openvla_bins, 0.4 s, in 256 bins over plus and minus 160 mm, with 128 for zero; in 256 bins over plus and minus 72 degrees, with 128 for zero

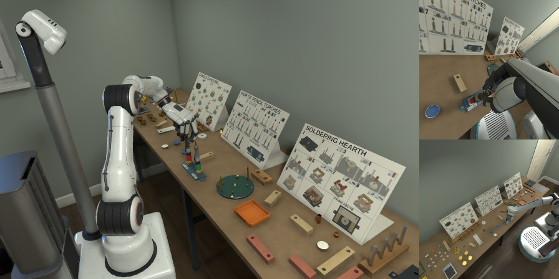R -112 -6 1419, 6 88 47, 91 14 -38, 19, tips 21 45 176, 34 82 178, 9 87 178, -14 60 80, -31 59 72. Base. Camera 827, -7 -88 -48

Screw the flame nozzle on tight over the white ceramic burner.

128 128 128 123 64 93 47 129 129 128 128 128 128 128 128 128 128 127 134 129 126 133 128 128 128
